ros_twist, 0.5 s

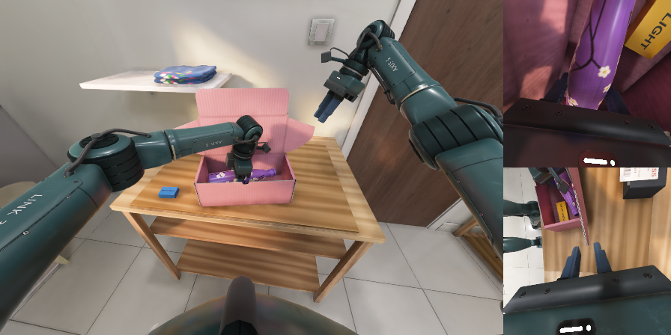R 614 -245 249, -1 42 -91, 100 2 0, 25. L 554 31 46, 11 23 -97, -97 -18 -15, 63. Base. Head -3 39. Camera 115 -4 452, 78 -4 -63, -5 -100 0

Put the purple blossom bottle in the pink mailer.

right_twist: {linear: {x: 0.000, y: 0.000, z: 0.000}, angular: {x: 0.00, y: 0.00, z: 0.00}}
right_gripper: {position: 0.025}
left_twist: {linear: {x: 0.000, y: 0.000, z: -0.006}, angular: {x: 0.00, y: -0.02, z: 0.00}}
left_gripper: {position: 0.079}
cmd_vel: {linear: {x: 0.000, y: 0.000}, angular: {z: 0.000}}
head: {pan: 0.00, tilt: 0.00}
